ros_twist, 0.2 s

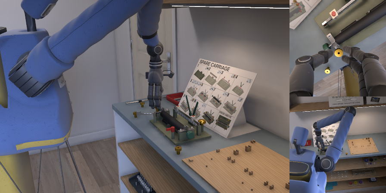R 585 -14 99, 0 0 -100, -44 -90 0, 25, tips 0 -24 177, 15 23 179, -15 23 178. Base. Camera 323 -1454 597, 13 94 -30, 99 -15 -5

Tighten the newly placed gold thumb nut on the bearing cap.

twist: {linear: {x: -0.004, y: 0.003, z: -0.002}, angular: {x: 0.01, y: -0.01, z: 1.85}}
gripper: {position: 0.025}
thumb: {thumb_x: 0.000, thumb_y: 0.000, thumb_z: 0.000}
index: {index_x: 0.000, index_y: 0.000, index_z: 0.000}
middle: {middle_x: 0.000, middle_y: 0.000, middle_z: 0.000}
cmd_vel: {linear: {x: 0.000, y: 0.000}, angular: {z: 0.00}}
